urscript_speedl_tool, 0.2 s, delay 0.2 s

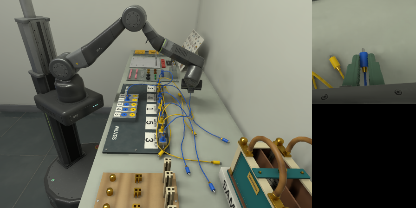R 229 511 997, 16 70 70, 98 -4 -18, 12. Camera 570, 2 53 85, 100 -4 0

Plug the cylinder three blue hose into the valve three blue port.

speedl(in_tool([0.158, -0.027, -0.223, -0.34, -0.05, -1.62]), a=5)
rq_move(254)
